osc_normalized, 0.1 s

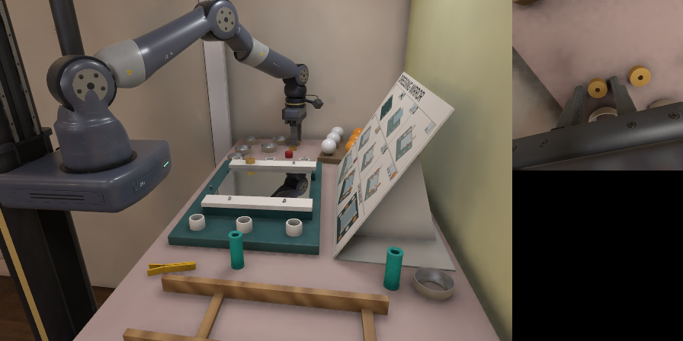R 468 498 14, 1 0 -100, -19 -98 0, 37. Base. Camera 558 -658 375, -19 91 -37, 98 18 -5

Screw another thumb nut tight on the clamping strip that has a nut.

[0.001, 0.000, 0.000, 0.004, 0.014, 0.000, 1.00, 0.000, 0.000, 0.000]
